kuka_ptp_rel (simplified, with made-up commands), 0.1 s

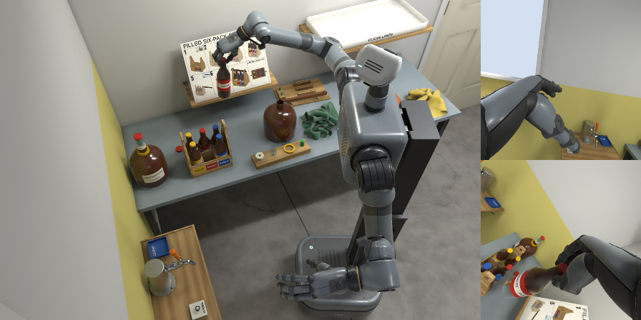R joints 12 76 14 114 73 -67 -8, 584 -420 553, 34 -18 -92, 85 48 22, 19, tips 17 28 123, 25 64 124, 6 63 124, -13 42 57. L joints -11 19 79 141 83 -87 32, 314 512 554, 70 -46 -55, -69 -64 -34, 96, tips 17 13 122, 29 -106 123, 6 -107 125, -18 -107 121. Torso joints 854. Base. Camera 385 951 1565, 8 -63 -77, -100 -5 -6

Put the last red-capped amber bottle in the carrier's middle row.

R: PTP_REL {A1 3.03, A2 0.19, A3 -5.23, A4 0.67, A5 -4.21, A6 0.74, A7 5.17}
R: GRIP(4.3)
L: PTP_REL {A1 0.03, A2 0.03, A3 -0.24, A4 -0.01, A5 -0.23, A6 0.08, A7 0.04}
